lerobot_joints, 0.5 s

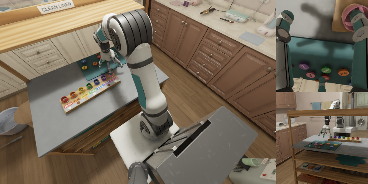R joints 2 25 97 -6 49 -39, 644 -40 81, 14 -9 -99, 75 66 5, 158, tips 0 -90 147, 86 -28 147, 53 73 147, -53 73 147, -86 -28 147. Torso joints 585. Base. Camera -2 147 676, 43 -30 -85, -58 -82 0
{"j1.pos": 2.0, "j2.pos": 25.2, "j3.pos": 97.4, "j4.pos": -6.0, "j5.pos": 49.1, "j6.pos": -39.2, "grip.pos": 100, "thumb_x.pos": 0.0, "thumb_y.pos": -89.9, "thumb_z.pos": 146.8, "index_x.pos": 85.6, "index_y.pos": -28.2, "index_z.pos": 147.0, "middle_x.pos": 53.3, "middle_y.pos": 72.9, "middle_z.pos": 146.7, "ring_x.pos": -53.1, "ring_y.pos": 72.9, "ring_z.pos": 146.7, "little_x.pos": -85.5, "little_y.pos": -28.0, "little_z.pos": 146.7, "t1.pos": 585.1, "forward.pos": 0.0, "left.pos": 0.0, "turn_left.pos": 0.0}

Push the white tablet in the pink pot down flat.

{"j1.pos": 1.8, "j2.pos": 27.4, "j3.pos": 98.4, "j4.pos": -6.6, "j5.pos": 46.0, "j6.pos": -38.4, "grip.pos": 100, "thumb_x.pos": 0.0, "thumb_y.pos": -89.6, "thumb_z.pos": 147.0, "index_x.pos": 85.5, "index_y.pos": -28.2, "index_z.pos": 147.1, "middle_x.pos": 53.1, "middle_y.pos": 72.3, "middle_z.pos": 146.8, "ring_x.pos": -53.1, "ring_y.pos": 72.5, "ring_z.pos": 146.5, "little_x.pos": -85.8, "little_y.pos": -27.4, "little_z.pos": 146.2, "t1.pos": 585.0, "forward.pos": 0.0, "left.pos": 0.0, "turn_left.pos": 0.0}
